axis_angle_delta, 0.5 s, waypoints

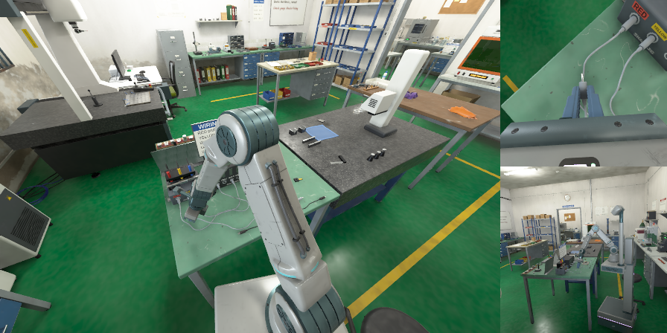R 456 316 80, 15 38 -91, 94 -35 0, 11. Base. Head -10 42. Camera 6 136 748, 73 -13 -67, -17 -98 0

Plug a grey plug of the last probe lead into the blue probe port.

position: 6.8 -1.4 -0.6; rotation: 0.00 0.00 -1.00 33.1; gripper: 0.0
base: 0.0 0.0 0.0
